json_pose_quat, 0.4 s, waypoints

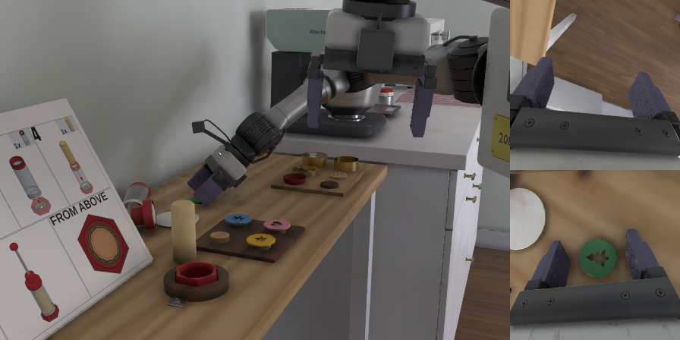R 535 -460 902, 74 1 -67, 2 -100 0, 71. L 462 215 1187, 4 -9 -100, -93 37 -7, 94. Base. Camera 723 804 1312, -23 -93 -28, -97 24 -1
{"right": {"position": [0.535, -0.460, 0.902], "rotation": [0.002, -0.914, -0.009, -0.407], "gripper": 0.071}, "left": {"position": [0.462, 0.215, 1.187], "rotation": [0.010, 0.558, -0.828, 0.048], "gripper": 0.094}, "base": [0.000, 0.000, 0.000]}

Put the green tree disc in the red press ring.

{"right": {"position": [0.535, -0.460, 0.901], "rotation": [0.001, -0.915, -0.009, -0.402], "gripper": 0.043}}
